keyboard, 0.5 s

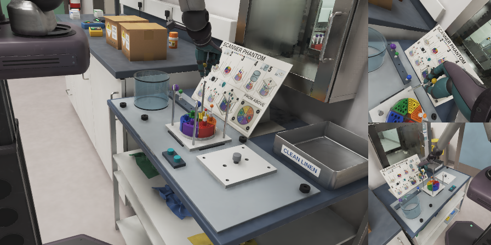R 89 321 1061, 3 100 5, 49 -6 87, 2, tips 14 37 124, 24 53 125, 5 55 125, -10 42 56, -22 42 51. Base. Camera 1317, 3 44 90, 100 -6 0

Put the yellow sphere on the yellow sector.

> d9 f81 s35 x2
